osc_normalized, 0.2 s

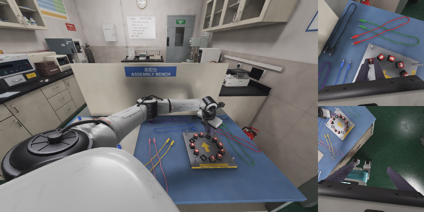R 335 -163 524, 0 0 -100, 0 -100 0, 128. L 678 279 69, 38 -3 -93, -9 -100 0, 19. Base. Head 54 32. Camera 123 72 575, 50 68 -53, 81 -59 0

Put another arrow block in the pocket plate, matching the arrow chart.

[0.000, 0.000, 0.000, 0.000, 0.000, 0.000, -1.00, -0.007, -0.002, -0.050, 0.000, 0.000, 0.000, 1.00, 0.000, 0.000, 0.000, 0.000, 0.000]
